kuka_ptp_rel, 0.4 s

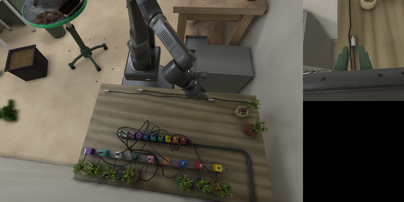R joints -39 20 81 42 55 112, 431 390 75, 0 70 -71, 100 -1 0, 20. Torso joints 254. Base. Camera 785 221 740, -40 -11 -91, -11 99 -7

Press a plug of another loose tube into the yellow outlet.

PTP_REL {A1 -2.88, A2 5.15, A3 0.32, A4 2.41, A5 -6.10, A6 -2.55}
